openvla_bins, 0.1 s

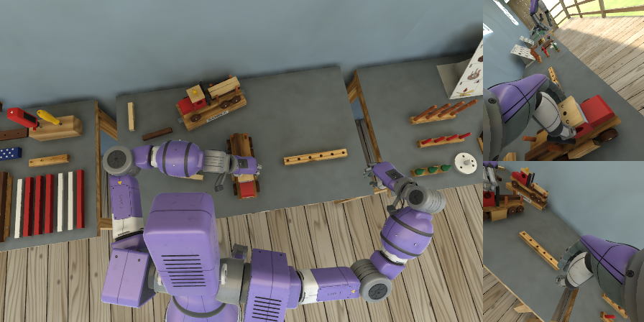R 454 64 956, 1 25 97, -35 -91 23, 15, tips 15 32 125, 24 62 126, 6 61 125, -10 41 66. L 19 47 1046, 0 23 97, -99 13 -3, 55, tips 14 -7 124, 23 -77 125, 6 -77 125, -10 -43 56. Base. Camera 1181, 0 -25 -97

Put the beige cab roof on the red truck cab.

128 128 128 128 128 128 41 128 128 128 128 128 128 128 128 128 128 128 128 128 128 128 128 128 128 148 128 128 128 128 126 128 128 126 128 128 128 128 128 128 128
